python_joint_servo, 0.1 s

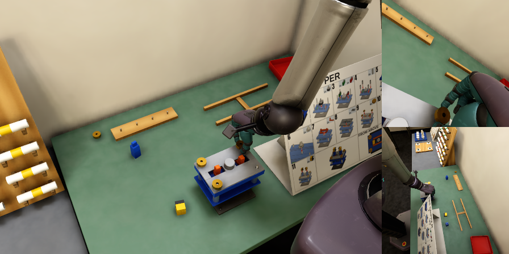R joints 26 50 24 133 30 -44 -27, 428 -30 126, 0 0 -100, 95 -32 0, 12, tips 16 27 125, 15 65 126, 6 44 74, -10 40 66, -21 39 59. Torso joints 826. Camera 64 433 807, 53 -43 -73, -63 -78 0
arm.servo_j([0.455, 0.875, 0.427, 2.328, 0.522, -0.771, -0.470])
arm.gripper.move(0.012)
arm.move_thumb(0.016, 0.027, 0.125)
arm.move_index(0.015, 0.065, 0.126)
arm.move_middle(0.006, 0.044, 0.074)
arm.move_ring(-0.010, 0.040, 0.066)
arm.move_little(-0.021, 0.039, 0.059)
torso.move(0.826)

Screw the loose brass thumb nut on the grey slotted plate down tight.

arm.servo_j([0.460, 0.879, 0.430, 2.335, 0.516, -0.788, -0.449])
arm.gripper.move(0.000)
arm.move_thumb(0.017, 0.042, 0.120)
arm.move_index(0.017, 0.051, 0.121)
arm.move_middle(0.007, 0.044, 0.071)
arm.move_ring(-0.010, 0.040, 0.063)
arm.move_little(-0.021, 0.039, 0.057)
